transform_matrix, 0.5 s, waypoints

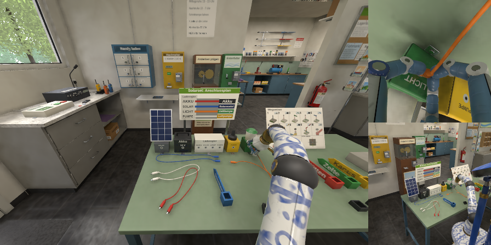R 678 -310 806, 51 0 -86, -12 99 -7, 6, tips 0 -14 133, 7 6 130, -4 8 130. Base. Camera 30 150 1331, 90 -1 -44, -1 -100 0
matrix: -0.849 -0.120 0.515 0.678 -0.140 0.990 0.001 -0.310 -0.510 -0.071 -0.857 0.806; gripper: 0.006; thumb: 0.000 -0.014 0.133; index: 0.007 0.006 0.130; middle: -0.004 0.008 0.130
base: 0.000 0.000 0.000

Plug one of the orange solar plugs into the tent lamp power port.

matrix: -0.853 -0.123 0.506 0.674 -0.142 0.990 0.002 -0.308 -0.502 -0.070 -0.862 0.804; gripper: 0.000; thumb: 0.000 -0.002 0.125; index: -0.005 -0.003 0.122; middle: 0.004 -0.002 0.122
base: 0.001 0.000 0.001
